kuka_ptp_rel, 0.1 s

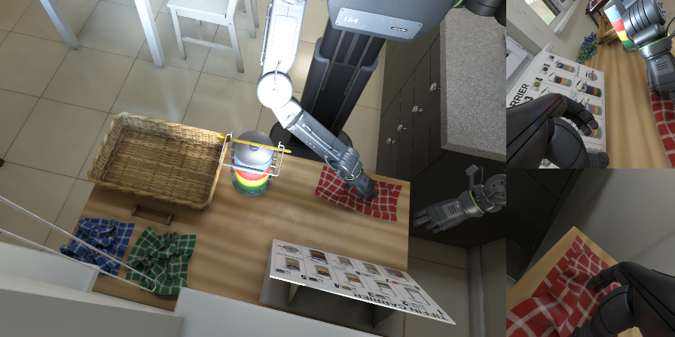R joints 40 6 -96 66 54 -27 -15, 355 124 24, 0 -1 -100, 14 99 -1, 66, tips 13 3 106, 20 79 106, 6 83 106, -8 34 54, -18 33 49. L joints 100 52 -147 95 -21 15 95, 478 260 203, 0 0 -100, -47 88 0, 30, tips 13 -18 104, 20 -60 105, 5 -60 105, -8 -34 55, -18 -33 50. Torso joints 859. Base. Camera 842 -171 1069, -42 -5 -91, -22 97 4

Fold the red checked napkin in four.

R: GRIP(60.8)
R: SET_thumb({thumb_x 0.0, thumb_y -7.2, thumb_z -1.2})
R: SET_index({index_x 0.1, index_y 3.3, index_z -0.5})
R: SET_middle({middle_x 0.0, middle_y 1.3, middle_z -0.5})
R: SET_ring({ring_x 0.0, ring_y 0.0, ring_z 1.4})
L: GRIP(30.1)
